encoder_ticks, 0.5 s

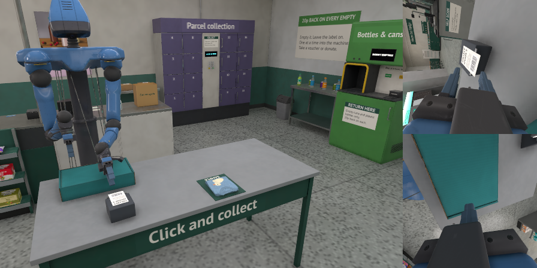R joints -18 -2 131 -6 -112 -75, 426 -124 197, 31 0 -95, 95 0 31, 0. L joints -22 19 73 -36 -39 -48, 707 49 127, 87 4 -50, -50 -2 -87, 46. Torso joints 757. Base. Camera 2018 -93 830, -84 43 -34, 46 89 -1
1838,2023,3544,1979,771,1198,0,1796,2259,2876,1644,1601,1501,46,757,0,0,2048

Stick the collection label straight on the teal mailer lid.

1839,2022,3542,1979,773,1198,0,1806,2283,2788,1591,1670,1559,42,757,0,0,2048
